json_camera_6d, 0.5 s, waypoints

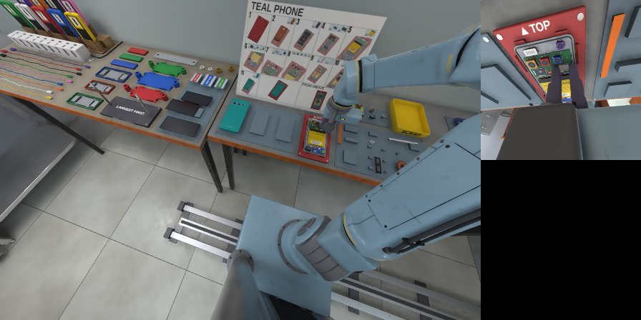R 301 -123 579, -1 46 89, 95 27 -13, 12. Base. Camera 1309, 0 -46 -89
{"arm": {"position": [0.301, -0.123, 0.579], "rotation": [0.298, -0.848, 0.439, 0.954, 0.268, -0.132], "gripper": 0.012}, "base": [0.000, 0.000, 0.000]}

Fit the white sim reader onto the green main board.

{"arm": {"position": [0.301, -0.119, 0.586], "rotation": [0.299, -0.847, 0.439, 0.954, 0.268, -0.132], "gripper": 0.000}, "base": [0.000, 0.000, 0.000]}
